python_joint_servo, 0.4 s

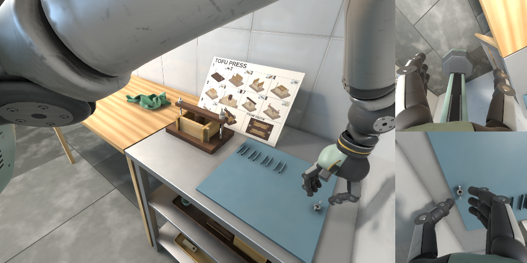R joints 37 128 -95 90 -37 30 41, 52 -760 78, 3 1 -100, 90 43 3, 27, tips 0 -23 145, 23 22 146, 0 21 147, -23 22 146. L joints 118 8 -109 98 -71 25 -90, 486 -12 189, 0 0 -100, 0 -100 0, 126, tips 0 76 145, 23 -74 147, 0 -74 147, -23 -74 147. Torso joints 716. Base. Camera -195 -368 483, 81 -19 -55, -22 -97 0
right.servo_j([0.651, 2.229, -1.665, 1.579, -0.638, 0.521, 0.712])
right.gripper.move(0.027)
right.move_thumb(0.000, -0.023, 0.145)
right.move_index(0.023, 0.022, 0.146)
right.move_middle(0.000, 0.021, 0.147)
right.move_ring(-0.023, 0.022, 0.146)
left.servo_j([2.053, 0.141, -1.909, 1.718, -1.236, 0.434, -1.573])
left.gripper.move(0.126)
left.move_thumb(0.000, 0.076, 0.145)
left.move_index(0.023, -0.074, 0.147)
left.move_middle(0.000, -0.074, 0.147)
left.move_ring(-0.023, -0.074, 0.147)
torso.move(0.716)
base.move(0.000, 0.000, 0.000)

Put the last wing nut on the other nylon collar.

right.servo_j([0.670, 2.204, -1.707, 1.564, -0.613, 0.503, 0.713])
right.move_middle(0.000, 0.022, 0.147)
left.servo_j([2.053, 0.142, -1.909, 1.719, -1.236, 0.433, -1.572])
